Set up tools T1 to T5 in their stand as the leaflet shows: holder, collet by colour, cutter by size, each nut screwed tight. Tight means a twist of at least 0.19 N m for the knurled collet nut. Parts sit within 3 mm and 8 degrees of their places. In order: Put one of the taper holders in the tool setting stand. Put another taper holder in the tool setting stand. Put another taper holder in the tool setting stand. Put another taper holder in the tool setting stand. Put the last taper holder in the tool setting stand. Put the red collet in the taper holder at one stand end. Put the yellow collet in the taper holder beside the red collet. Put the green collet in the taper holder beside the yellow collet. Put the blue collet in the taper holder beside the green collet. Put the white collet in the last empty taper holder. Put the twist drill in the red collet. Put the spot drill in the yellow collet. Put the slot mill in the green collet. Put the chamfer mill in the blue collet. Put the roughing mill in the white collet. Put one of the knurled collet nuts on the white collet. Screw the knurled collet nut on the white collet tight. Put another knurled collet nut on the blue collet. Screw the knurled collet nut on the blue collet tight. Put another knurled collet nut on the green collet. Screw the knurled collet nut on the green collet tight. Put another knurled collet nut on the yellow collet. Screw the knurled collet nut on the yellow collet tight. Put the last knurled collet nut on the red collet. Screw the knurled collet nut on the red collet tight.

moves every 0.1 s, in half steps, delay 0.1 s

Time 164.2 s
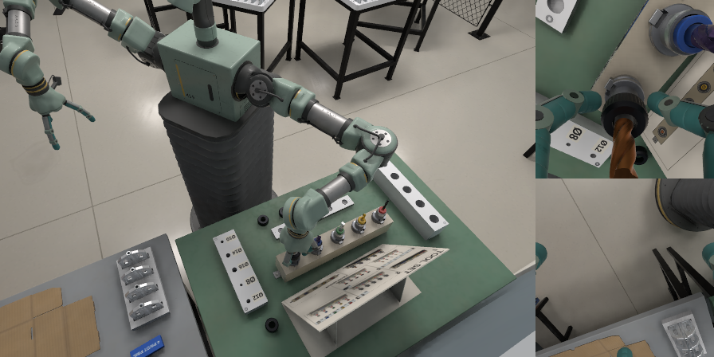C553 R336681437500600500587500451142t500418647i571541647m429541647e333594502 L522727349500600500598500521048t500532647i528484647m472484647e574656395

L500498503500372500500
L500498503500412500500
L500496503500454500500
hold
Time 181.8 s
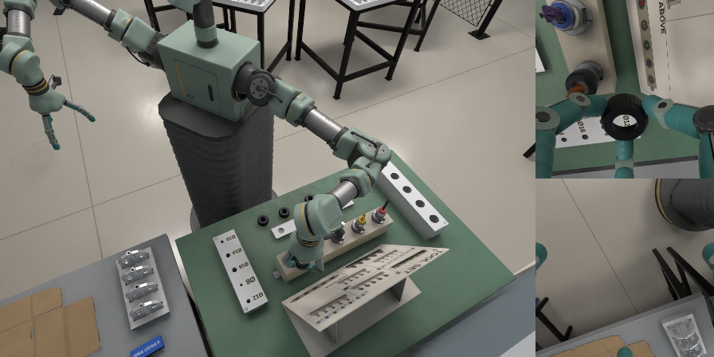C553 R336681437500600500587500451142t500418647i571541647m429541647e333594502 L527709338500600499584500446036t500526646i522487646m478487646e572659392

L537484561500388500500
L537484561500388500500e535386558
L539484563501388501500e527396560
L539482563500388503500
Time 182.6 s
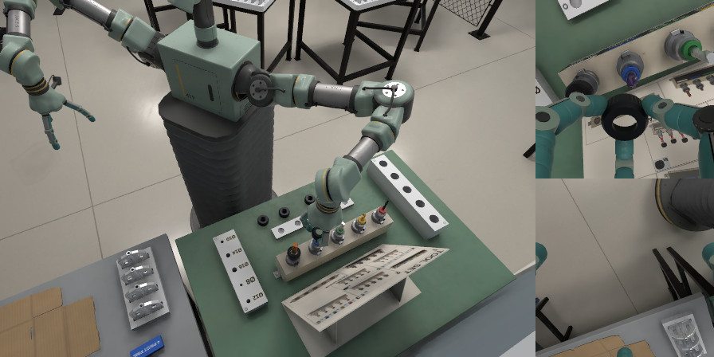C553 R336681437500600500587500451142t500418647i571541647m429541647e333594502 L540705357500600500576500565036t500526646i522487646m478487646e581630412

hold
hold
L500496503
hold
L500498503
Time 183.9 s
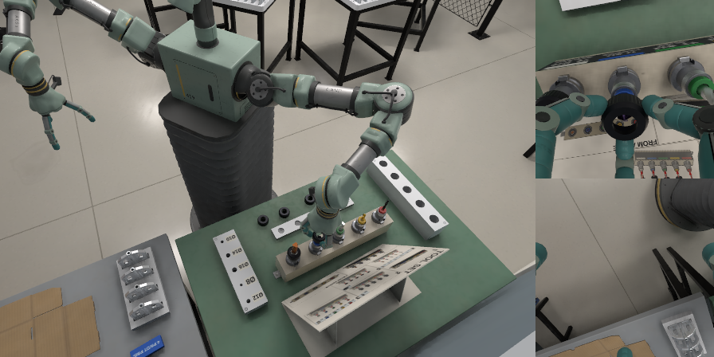C553 R336681437500600500587500451142t500418647i571541647m429541647e333594502 L541720359500600500568500574036t500526646i522487646m477487647e582634410

L500536503
L500530503
L500518503
hold
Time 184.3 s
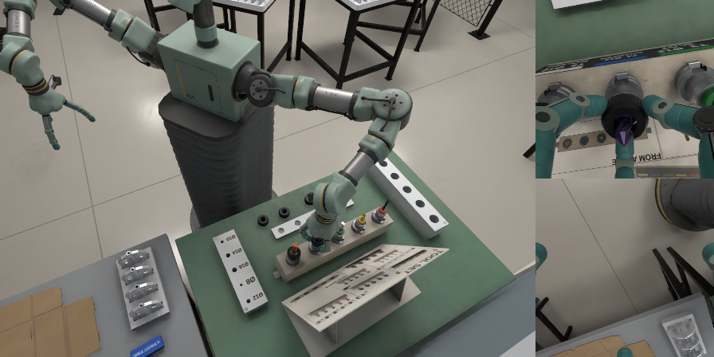C553 R336681437500600500587500451142t500418647i571541647m429541647e333594502 L541726359500600500568500573036t500526646i522487646m477487647e581636408

L500498503
hold
hold
L500498503500526500500
L500498503500556500500
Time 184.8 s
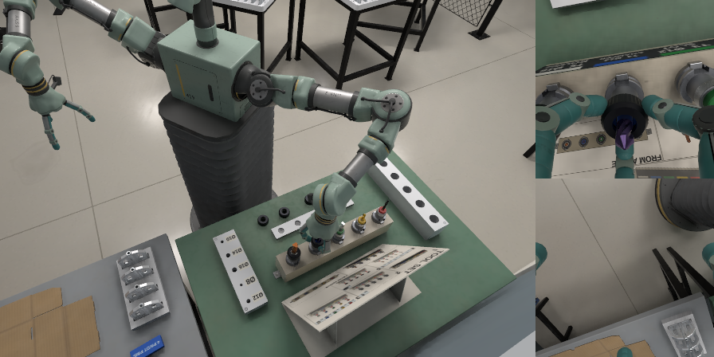C553 R336681437500600500587500451142t500418647i571541647m429541647e333594502 L541726359500600500570500571036t500526646i522486646m477487647e581636408

L500498503500592500500i491507496m512506495
L500498503500614500500
L500498503500626500500
L500498503500630500500
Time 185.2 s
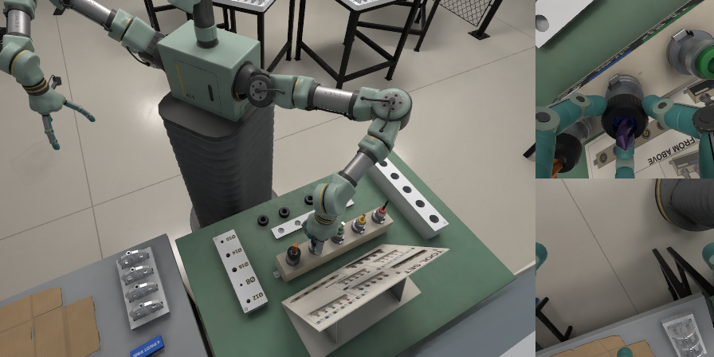C553 R336681437500600500587500451142t500418647i571541647m429541647e333594502 L541726359500600500598500517036t500526646i522487646m477487647e581635408

L500498503500630500500
L500498503500632500500e499502496
L500498503500632500500
L500498503500632500500
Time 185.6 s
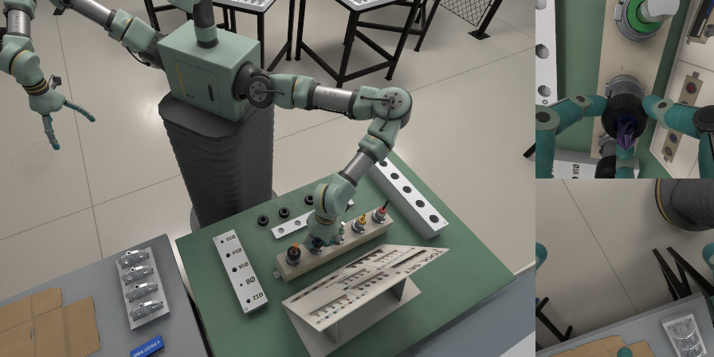C553 R336681437500600500587500451142t500418647i571541647m429541647e333594502 L541726359500600500582500442036t500526646i522487646m478487646e580634407

L500498503500632500500
L500498503500632500500
L500498503500632500500
L500498503500632500500
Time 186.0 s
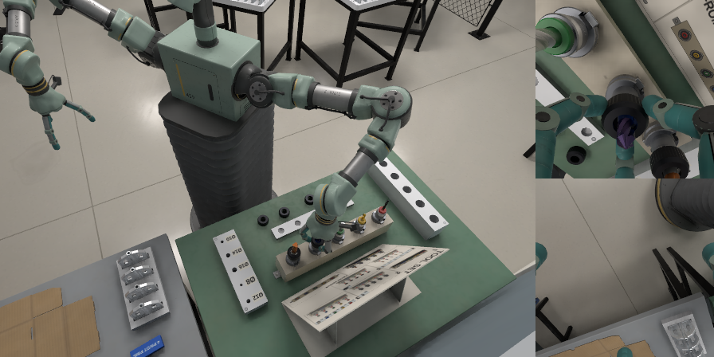C553 R336681437500600500587500451142t500418647i571541647m429541647e333594502 L541726359500600500516500401036t500526646i522487646m478487646e580632407

L500498503500632500500
L500498503500630500500
L500498503500630500500
L500498503500632500500
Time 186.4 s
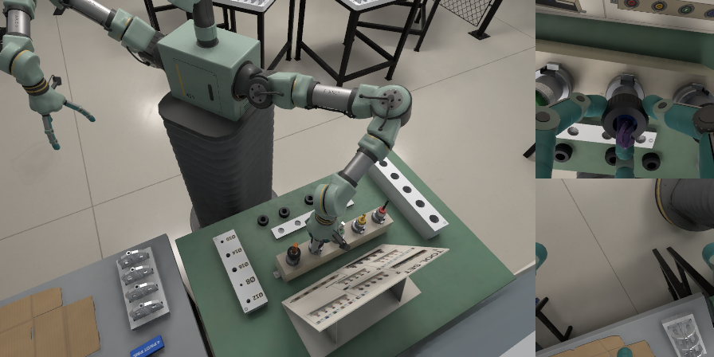C553 R336681437500600500587500451142t500418647i571541647m429541647e333594502 L541726359500600500441500419036t500526646i522487646m478487646e579631406

L500498503500632500500
L500498503500632500500e499496499
L500498503499632501500
L500498503499632501500
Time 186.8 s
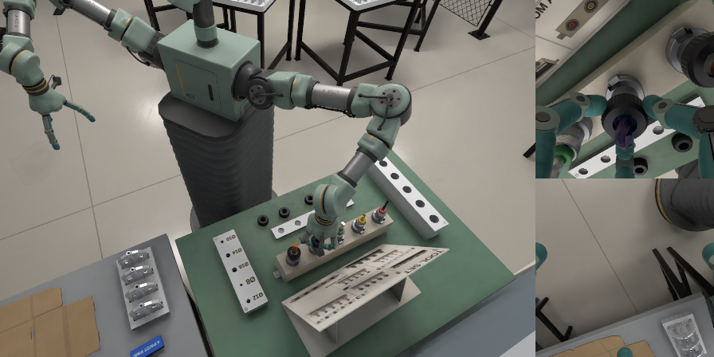C553 R336681437500600500587500451142t500418647i571541647m429541647e333594502 L541726359500600500401500486036t500526646i522487646m478487646e578629405

L500498503500632500500
L500498503500632500500
L500498503500632500500
L500498503500630500500
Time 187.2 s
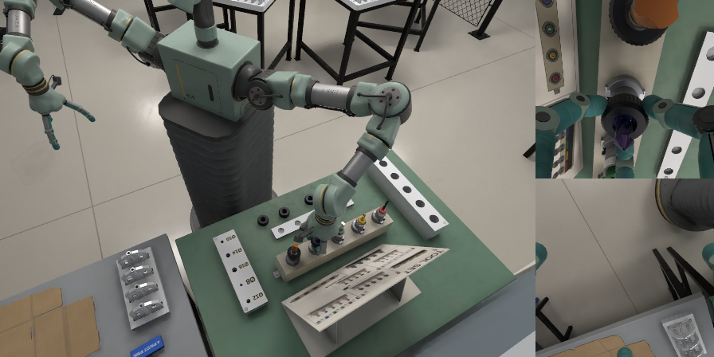C553 R336681437500600500587500451142t500418647i571541647m429541647e333594502 L541726359500600500421500561036t500526646i522487646m478487646e577627404

L500498503500630500500
L500498503500624500500
L500498503500588500500i491507497
L500498503500546500500
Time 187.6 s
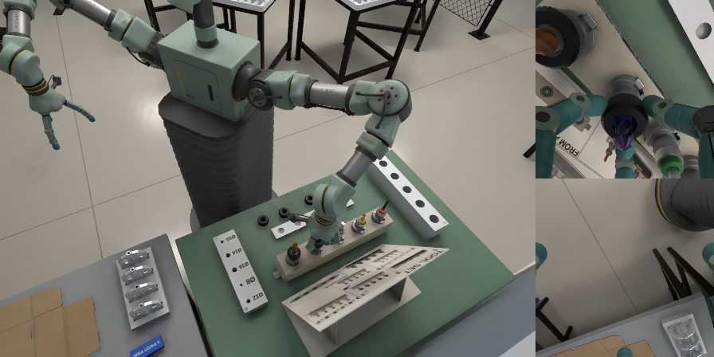C553 R336681437500600500587500451142t500418647i571541647m429541647e333594502 L541726359500600500481500598036t500526646i522487646m478487646e576625403

hold
hold
hold
L500498503500498500500t500493498i493506498m509504497
L500498503500492500500t500498499i498502499m503501499
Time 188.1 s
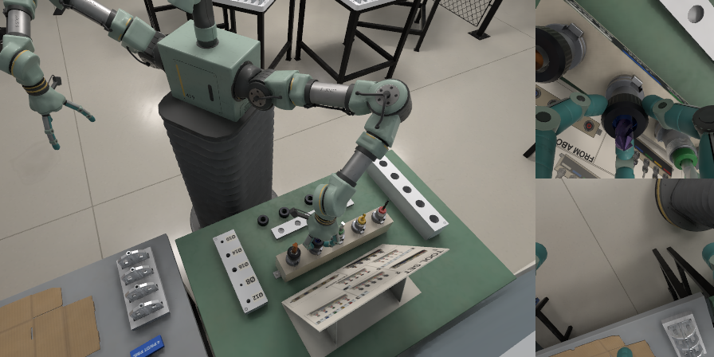C553 R336681437500600500587500451142t500418647i571541647m429541647e333594502 L541726359500600500487500599036t500526646i523487646m478487646e576625403

L500498503500476500500t500501500i501500500m499500500e507510504
L500498503500452500500t500502500i502499500m498499500
L500498503500418500500t500503500i502498500m497499500
L500498503500390500500t500504500i503497500m496499500
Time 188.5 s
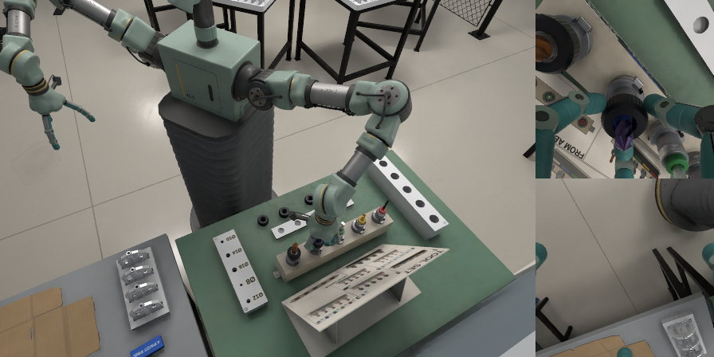C553 R336681437500600500587500451142t500418647i571541647m429541647e333594502 L541726359500600500462500593041t500529647i525486647m476485647e576626404

L500498503499374499500
L500498503499368499500m498499500
L500498503500366500500t500501500
L500496503499366501500i501500500
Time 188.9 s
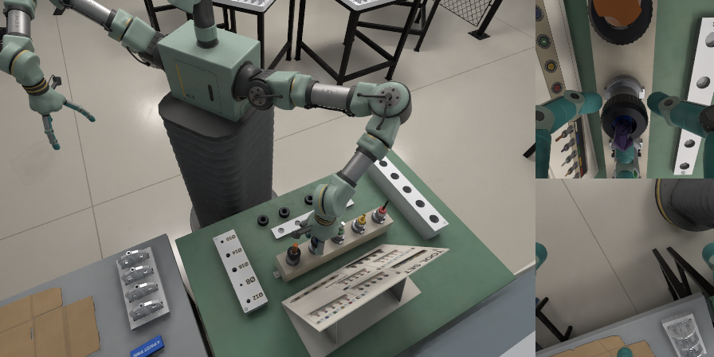C553 R336681437500600500587500451142t500418647i571541647m429541647e333594502 L541726359500600500408500540047t500532647i527484647m473484647e577628404

L500496503500366500500
L500496503499366499500
L500498503500364500500
L500498503500364500500
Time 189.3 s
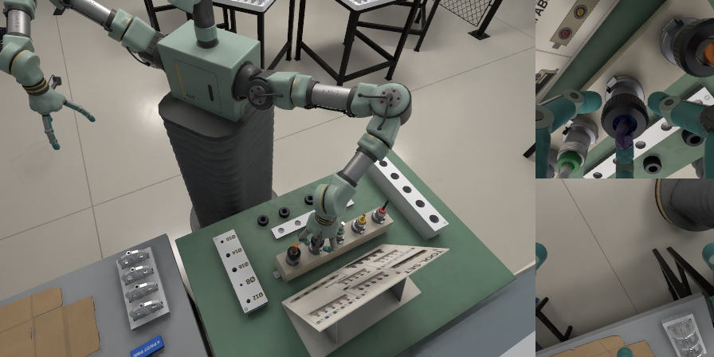C553 R336681437500600500587500451142t500418647i571541647m429541647e333594502 L541726359500600500408500460048t500532647i528484647m473484647e578629405

L500498503500366500500
L499496501500366500500e508518506
L500496503500366500500
L500496503500366500500
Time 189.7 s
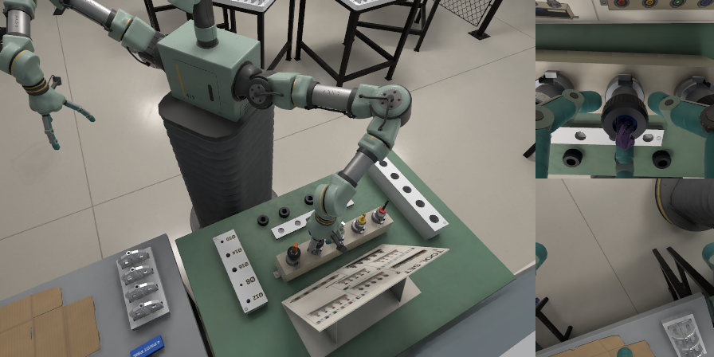C553 R336681437500600500587500451142t500418647i571541647m429541647e333594502 L541726359499600500466500406048t500532647i528484647m473484647e579632406

L500498503500366500500
L500498503500366500500
L500498503501366499500
L500498503501364499500
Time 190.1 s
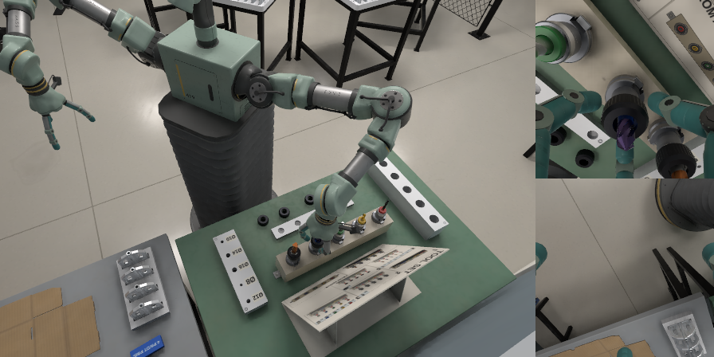C553 R336681437500600500587500451142t500418647i571541647m429541647e333594502 L541726359500600500545500411048t500532647i528484647m473484647e580633407

L500498503500364500500
L500496503499364499500
L500496503499366499500
L500496503500366500500
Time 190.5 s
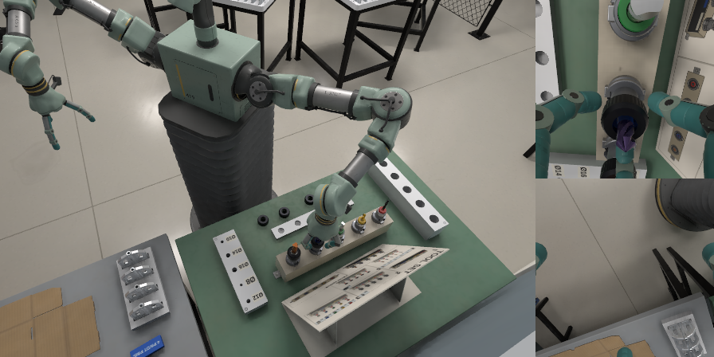C553 R336681437500600500587500451142t500418647i571541647m429541647e333594502 L541726359500600500596500472048t500532647i528484647m473484647e580634407

L500498503500366500500
L500498503500372500500
L500498503500410500500
hold
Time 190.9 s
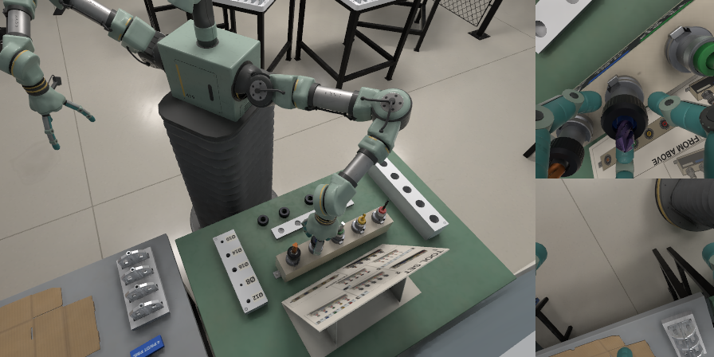C553 R336681437500600500587500451142t500418647i571541647m429541647e333594502 L541726359500600500590500544048t500532647i528484647m473484647e581636408

hold
hold
hold
Lt500495500i495503500m505503500
L499496501500504500500
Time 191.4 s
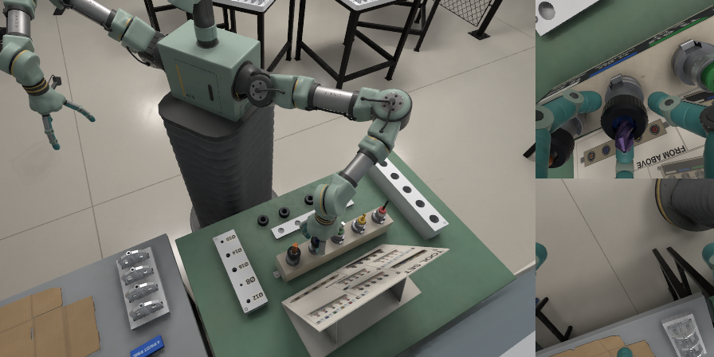C553 R336681437500600500587500451142t500418647i571541647m429541647e333594502 L541726359500600500587500549046t500531647i527485647m473485647e581636408

L499496501500524500500t500495500i495503500m505503500
L499498501500550500500t500495500i495503500m505503500
L500498503500584500500t500498500i495503500m501500500e499508496
L500498503500612500500t500496499i495503498m506502498
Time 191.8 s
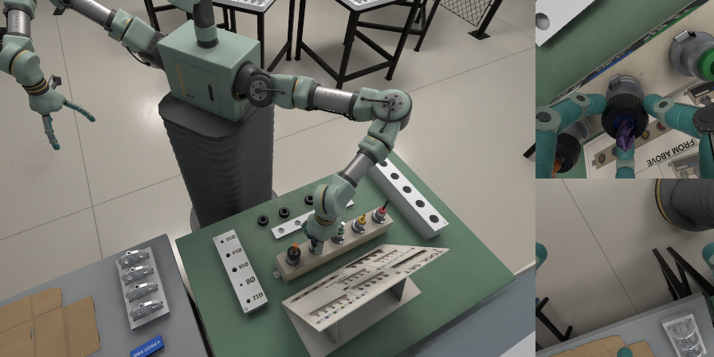C553 R336681437500600500587500451142t500418647i571541647m429541647e333594502 L541726359500600500597500525037t500527647i523487648m477487647e581635407

L500498503500628500500t500492497i490506495m511505495
L501498501500634500500m512506495
L501498501500636500500t500492497
L500498503500636500500i491507496m511505496
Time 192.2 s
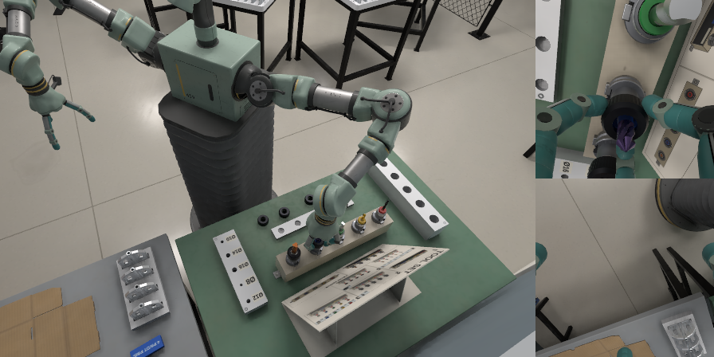C553 R336681437500600500587500451142t500418647i571541647m429541647e333594502 L541726359500600500586500450035t500526647i522487647m477488647e580635407

L500496503499636501500i490507495
L500496503499636501500t500492497i489508495m512506495
L500496503500636500500t500491497m513506495
L499498501500636500500t500490496i488509494m514507494
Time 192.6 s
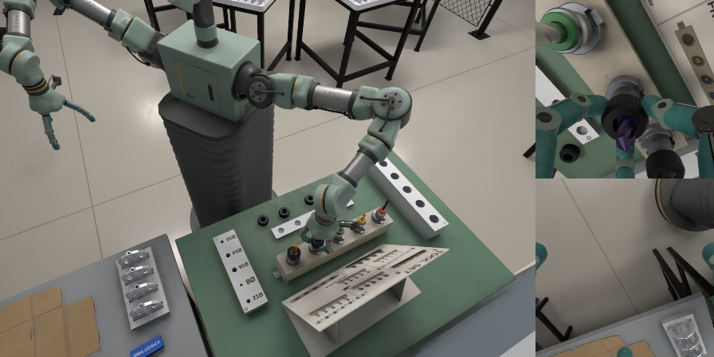C553 R336681437500600500587500451142t500418647i571541647m429541647e333594502 L541726359500600500522500402035t500526647i522487647m477487647e580633407

L499498501500636500500i487509494m515508494
L500496503500636500500
L500496503500638500500
L500496503500638500500t500490496e499496499
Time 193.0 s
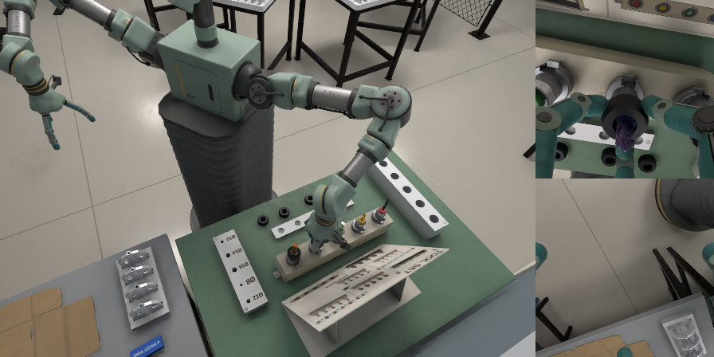C553 R336681437500600500587500451142t500418647i571541647m429541647e333594502 L541727359500600500443500418035t500526646i522487647m478488647e579631405

L500496503499636501500
L500496503499636501500
L500496503500636500500
L499496501500636500500
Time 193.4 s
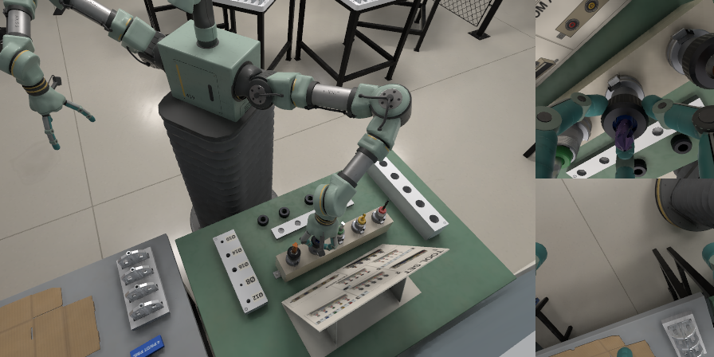C553 R336681437500600500587500451142t500418647i571541647m429541647e333594502 L541727359500600500401500486035t500526646i522487647m478488647e578630405

L499496501500636500500
L499496501500636500500
L500496503500636500500
L500496503500636500500
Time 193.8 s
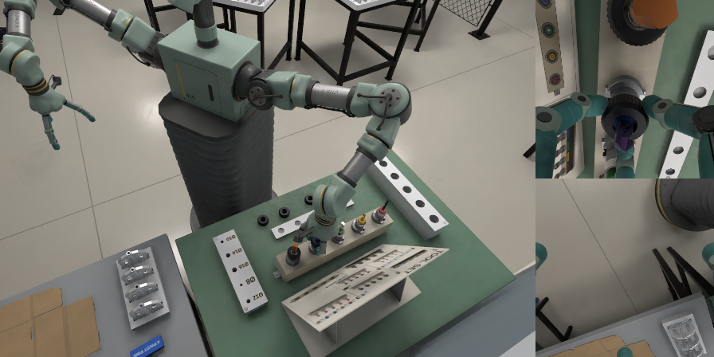C553 R336681437500600500587500451142t500418647i571541647m429541647e333594502 L541727359500600500422500563035t500526646i522487647m478488647e577627404

L500496503500636500500e496494496
L500496503500630500500
L500496503500592500500
hold
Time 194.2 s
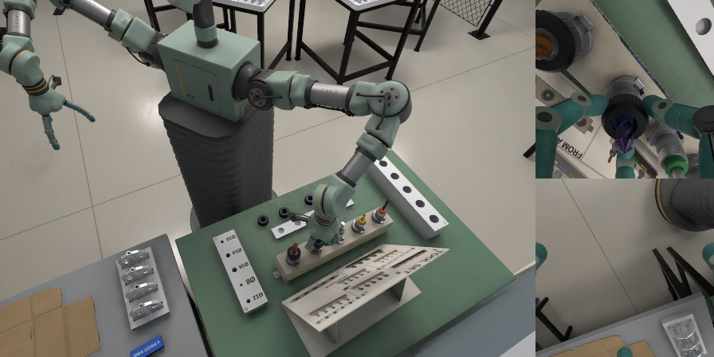C553 R336681437500600500587500451142t500418647i571541647m429541647e333594502 L541727359500600500480500598035t500526646i522488647m478488647e576626404

hold
hold
hold
L500496503500498500500t500495498i493504497m507504497
L500496503500494500500t500501500i499500500m500500501
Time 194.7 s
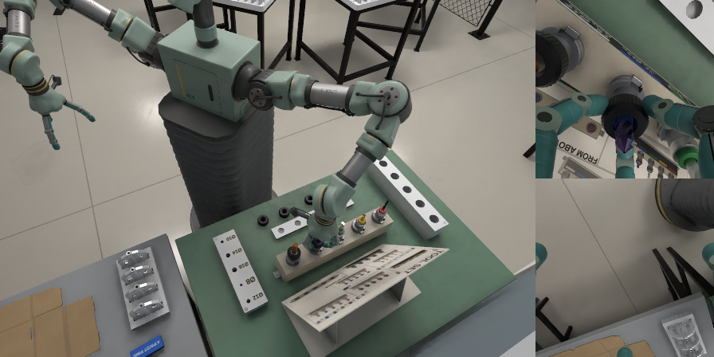C553 R336681437500600500587500451142t500418647i571541647m429541647e333594502 L541727359500600500492500600035t500526646i522488647m478488647e576626403

L500496503500476500500t500501500i501499500m499499500
L500496503500452500500t500502500i502499500m498499500
L500498503500418500500t500503500i503498500m497499500
L500498503499390501500t500505500i504497500m495497500
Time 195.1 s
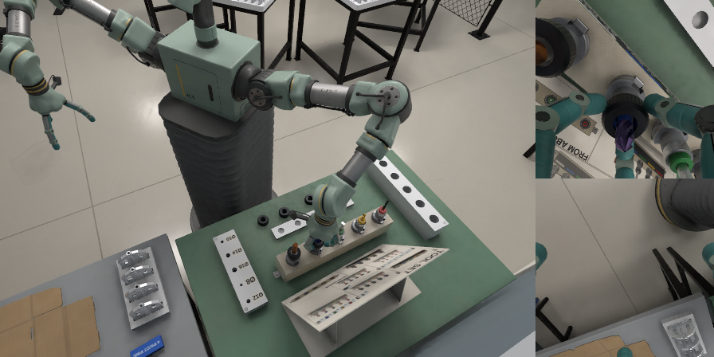C553 R336681437500600500587500451142t500418647i571541647m429541647e333594502 L541726358500600500467500595041t500529647i525486647m476486647e576626404

L500498503499372501500t500503500
L500498503500366500500m498498499
L499498504500364500500
L500496503500364500500
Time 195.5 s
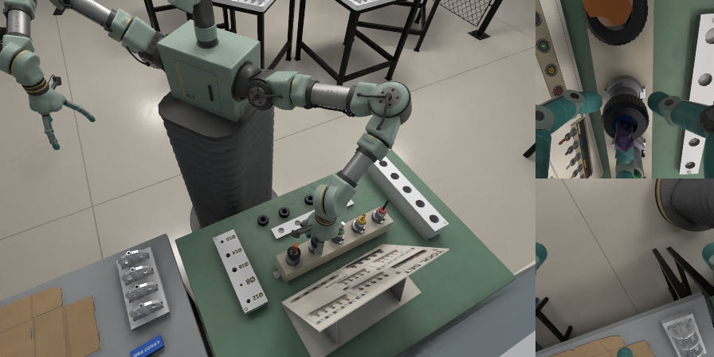C553 R336681437500600500587500451142t500418647i571541647m429541647e333594502 L541727359500600500415500553048t500532647i528484647m472484647e577628404

L500496503500364500500
L500496503500364500500
L500498503500364500500e508518506
L500498503500364500500
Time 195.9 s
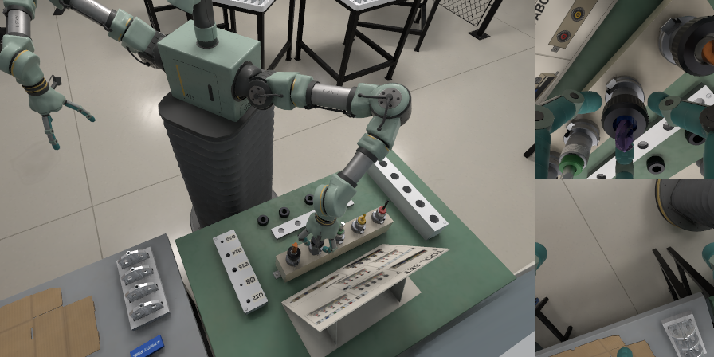C553 R336681437500600500587500451142t500418647i571541647m429541647e333594502 L541726358500600500407500464048t500532647i528484647m472484646e578630405

L500498503500364500500
L500496503499364499500
L500496503500364500500
L500498503500364500500
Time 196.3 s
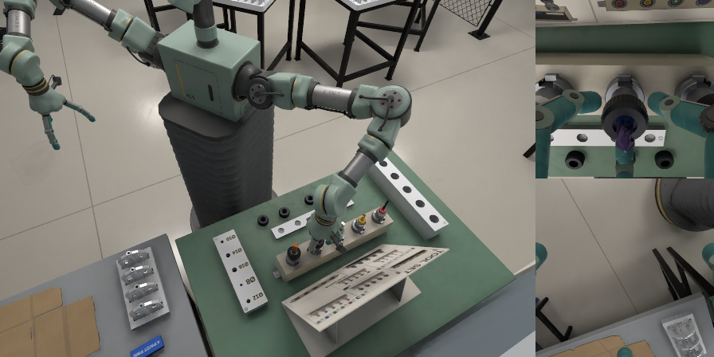C553 R336681437500600500587500451142t500418647i571541647m429541647e333594502 L541726359500600500463500407048t500532647i528484647m472484646e579632406

L500498503500364500500
L500498503500364500500
L500496503500366500500
L500496503500366500500
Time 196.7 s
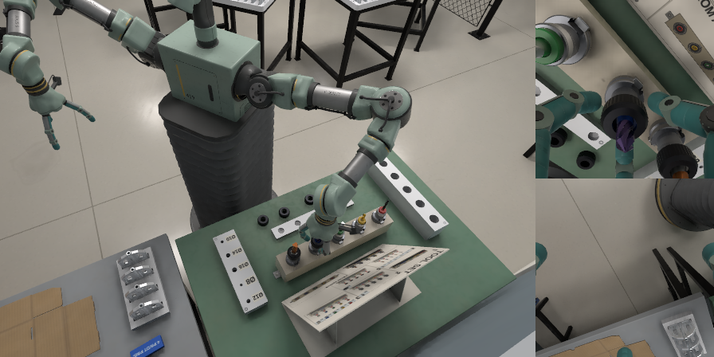C553 R336681437500600500587500451142t500418647i571541647m429541647e333594502 L541727359500600500543500410048t500532647i528484647m472484646e580633407

L500498503500364500500
L500498503500364500500
L499498501500364500500
L500496503500364500500
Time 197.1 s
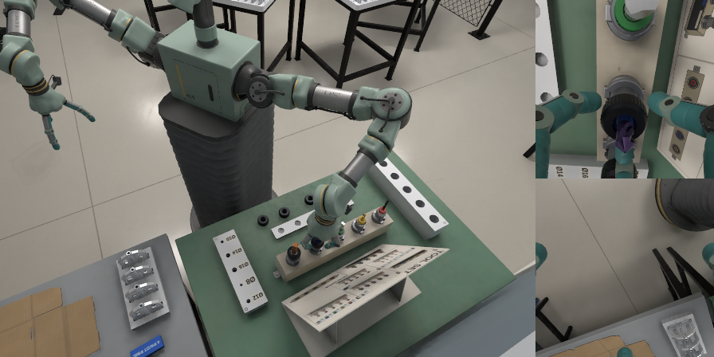C553 R336681437500600500587500451142t500418647i571541647m429541647e333594502 L541727359500600500595500470048t500532647i528484647m472484646e580634407

L500496503500364500500
L500496503500372500500
L500498503500410500500
L500498503500454500500
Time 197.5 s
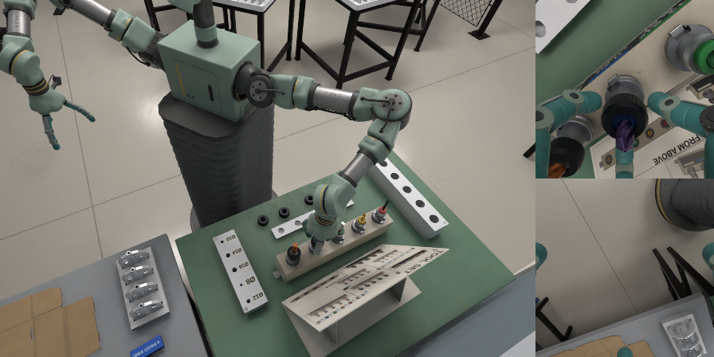C553 R336681437500600500587500451142t500418647i571541647m429541647e333594502 L541726359500600500590500543048t500532647i528484647m472484646e581636407

hold
hold
L500496503500500500500
Lt500496500i496503500m503502500
Lt500495500i495503500m504503500
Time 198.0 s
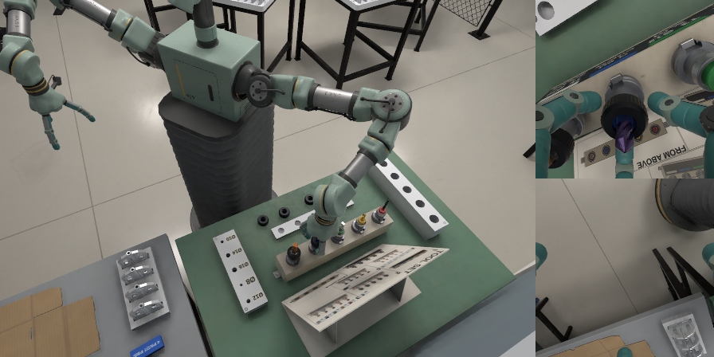C553 R336681437500600500587500451142t500418647i571541647m429541647e333594502 L541726359500600500587500549047t500531647i527484647m473484646e581636408

L500498503500504500500t500495500i495503500
L499498501500524500500t500495500i495503500m504502500e501510499
L499498501500550500500t500499500i499501499m504502500
L499498501500584500500t500498499i497502498m502501499
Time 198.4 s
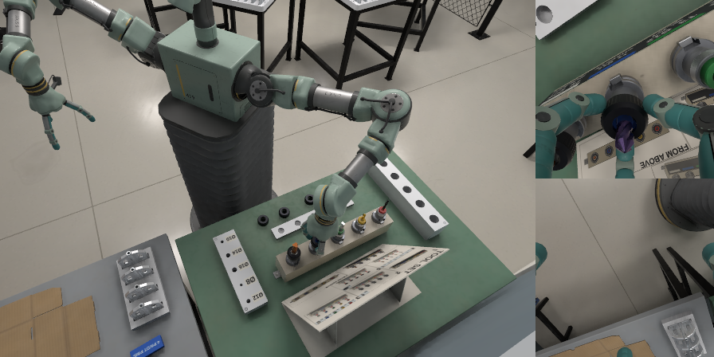C553 R336681437500600500587500451142t500418647i571541647m429541647e333594502 L541726359500600500593500537038t500527647i523486647m476487647e581636408

L500498503500612500500t500493497i492505496m507503497
L500498503500628500500t500491497i488507496m510504496
L500498503500634500500i490508496
L500496503500636500500
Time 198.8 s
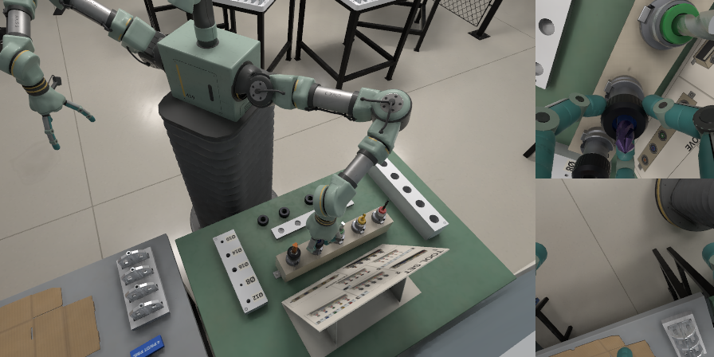C553 R336681437500600500587500451142t500418647i571541647m429541647e333594502 L541727359500600500595500468037t500526646i522486647m477487646e580635407

L500496503500636500500
L500498503499636501500t500491497i489509495m511504496
L500498503499636501500t500492497i490508496m509504497
L500498503500636500500t500491497i489509495m511505496
